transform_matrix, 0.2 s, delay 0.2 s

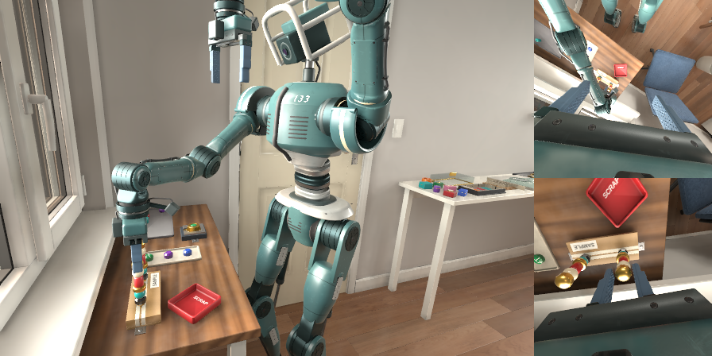R 575 -10 906, 2 1 -100, 27 96 1, 33. L 351 36 1335, 0 0 -100, 0 100 0, 110. Base. Camera 751 637 1287, -64 -72 -26, -75 65 4
right matrix: -0.961 0.274 0.020 0.575 0.274 0.962 0.006 -0.010 -0.018 0.011 -1.000 0.906; gripper: 0.033
left matrix: -1.000 -0.001 0.000 0.351 -0.001 1.000 -0.001 0.036 0.000 -0.001 -1.000 1.335; gripper: 0.110
base: 0.000 0.000 0.000

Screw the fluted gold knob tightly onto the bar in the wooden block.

right matrix: -0.827 -0.562 0.018 0.575 -0.562 0.827 0.001 -0.010 -0.015 -0.009 -1.000 0.906
